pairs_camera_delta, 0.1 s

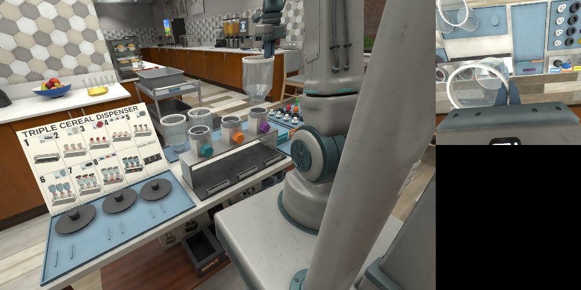R 192 -315 738, 7 86 51, 84 -32 44, 5. Base. Camera 502, -7 -86 -50

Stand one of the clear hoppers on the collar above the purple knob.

position x=+6 y=+12 z=-2 rotation rx=-0.3 ry=+0.0 rz=+0.0 grip=-5
